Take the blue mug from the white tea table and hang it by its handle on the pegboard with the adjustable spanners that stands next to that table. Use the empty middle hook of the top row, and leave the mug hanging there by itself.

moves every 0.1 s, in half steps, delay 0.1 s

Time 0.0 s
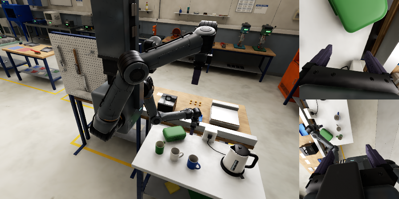C534 R558582418500600500464500407094e487554379 L608761514500600500535500594094e519713500

hold
L500500500500504500500
L500500497500508500500
L499500492500514497500
L497498488500524497500
L495498484500534497500
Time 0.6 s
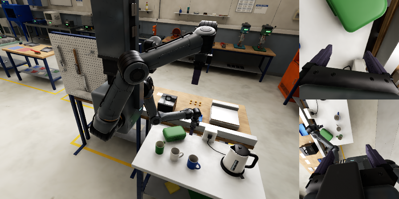C534 R558582418500600500464500407094e487554379 L608761513501600500544500590094e519713499

L496498479500540497500
L493498472499548494500
L491498468499554494500
L489498464501558496500
L490496460502558494500
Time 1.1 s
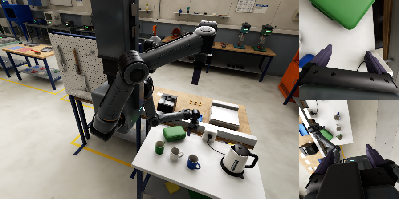C534 R558582418500600500464500407094e487554379 L606760505505600498578497562094e515714495

L490494457502558494500
L487496455502558494500
L488494453502556494500
L487494450502556494500
L487494450503558492500
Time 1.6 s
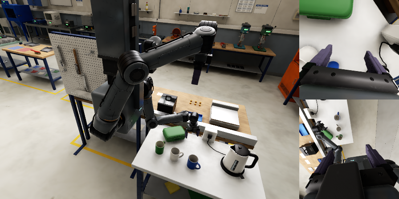C534 R558582418500600500464500407094e487554379 L603758493510599497599491510094e511714490

L486496449503558492500
L485496446505556494500
L487496445506556492500
L487496448506558492500
L486496449506556492500
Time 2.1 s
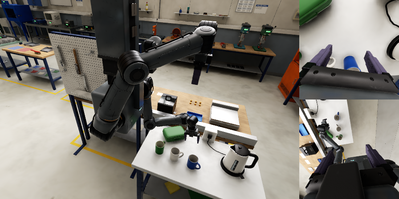C534 R558582418500600500464500407094e487554379 L599757478515599495588485456094e507715487

L487496448506556492500
L487498448506556492500
L489500449507556490500
L489500452509556492500
L489502452509556492500
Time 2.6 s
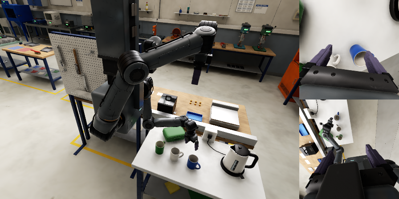C534 R558582418500600500464500407094e487554379 L596757464520598493550484415094e505715487

L490502450510558490500
L490504457510558490500
L491504458510556490500
L495504461510552490500
L495506466509548492500
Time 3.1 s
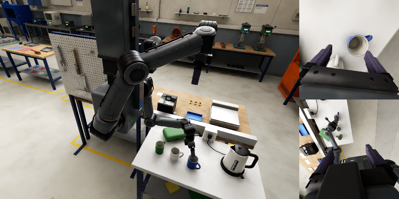C534 R558582418500600500464500407094e487554379 L593757451525597491497491400094e509715495

L498506473508540493500
L497506478506532495500
L498504486505524496500
L499504492502516497500
L499502494501508498500
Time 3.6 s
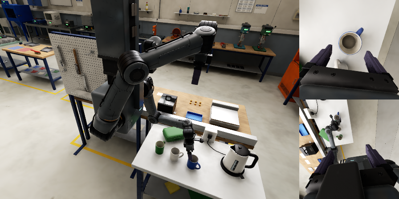C534 R558582418500600500464500407094e487554379 L592759445527596489464500407094e518713505

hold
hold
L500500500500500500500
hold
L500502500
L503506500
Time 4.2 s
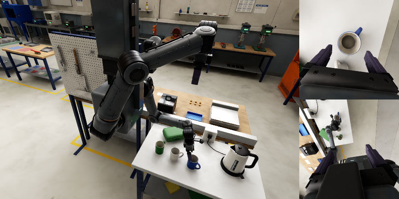C534 R558582418500600500464500407094e487554379 L592759445527596489463500407094e518713505

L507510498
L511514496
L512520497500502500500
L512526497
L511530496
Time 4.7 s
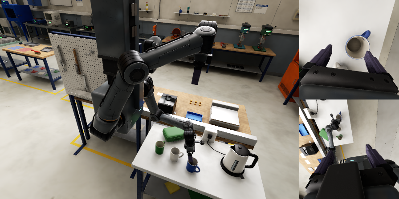C534 R558582418500600500464500407094e487554379 L594763444527596489462500407094e524710510

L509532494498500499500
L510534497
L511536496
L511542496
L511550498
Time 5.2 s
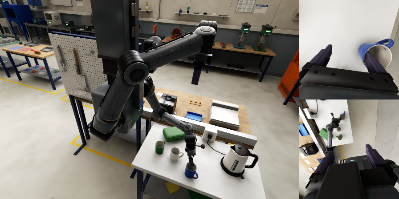C534 R558582418500600500464500407094e487554379 L597771442527596488462499407094e528708513

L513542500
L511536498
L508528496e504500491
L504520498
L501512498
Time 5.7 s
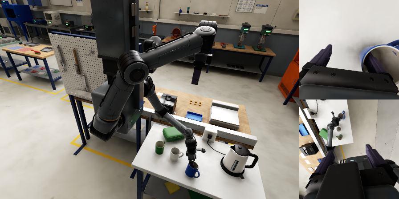C534 R558582418500600500464500407094e487554379 L600782441527596489462500407094e532706512

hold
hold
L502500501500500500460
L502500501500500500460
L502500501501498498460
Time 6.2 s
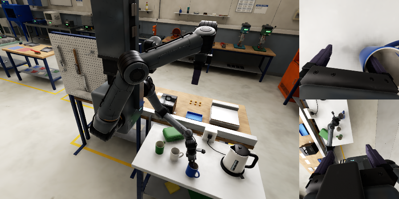C534 R558582418500600500464500407094e487554379 L600783441527596488462499408094e532706512

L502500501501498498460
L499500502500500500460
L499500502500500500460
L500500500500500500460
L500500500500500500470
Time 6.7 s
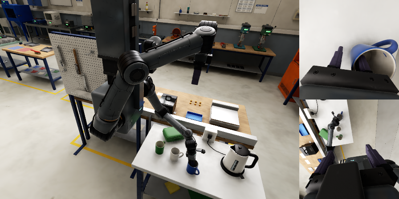C534 R558582418500600500464500407094e487554379 L600783441528595489463500407022e532706512

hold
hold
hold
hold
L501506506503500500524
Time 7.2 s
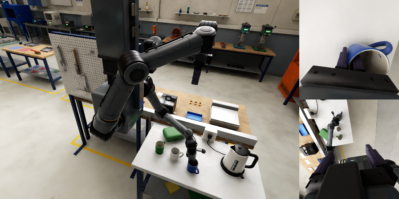C534 R558582418500600500464500407094e487554379 L600783441527595488463498407015e532706512

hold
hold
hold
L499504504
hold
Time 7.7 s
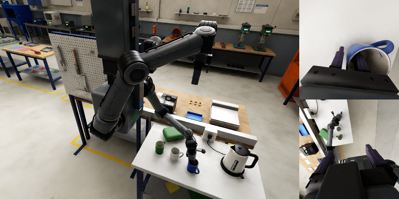C534 R558582418500600500464500407094e487554379 L600784442527596488463499407038e532706512

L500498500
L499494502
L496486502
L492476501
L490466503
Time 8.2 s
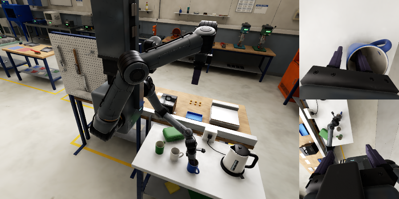C534 R558582418500600500464500407094e487554379 L600781442527596489463500407039e531706513

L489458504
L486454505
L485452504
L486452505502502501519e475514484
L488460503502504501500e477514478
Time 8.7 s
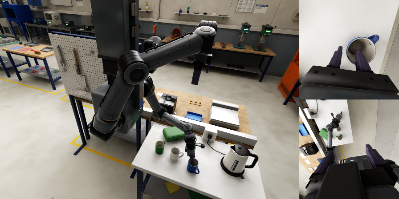C534 R558582418500600500464500407094e487554379 L596769443527595489463500407039e527708513

L488468496500506500537e482510477
L492478491501508498500
L492486487503512500538
L492494481502516501500
L491498478502516501500
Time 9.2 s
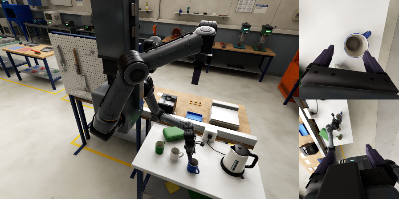C534 R558582418500600500464500407094e487554379 L593762441527596487455501411091e523711508

L493502482502516501500
L495502484500514500500
L497500488500508500500
L498500493500506500500
L498500496
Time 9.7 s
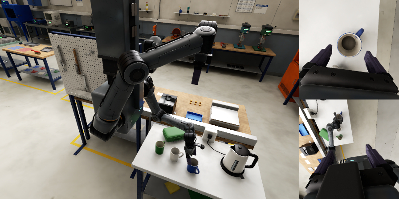C534 R558582418500600500464500407094e487554379 L592762437525596485444501417094e525710506

hold
hold
L503502500
L506506499500502500500
L508512499
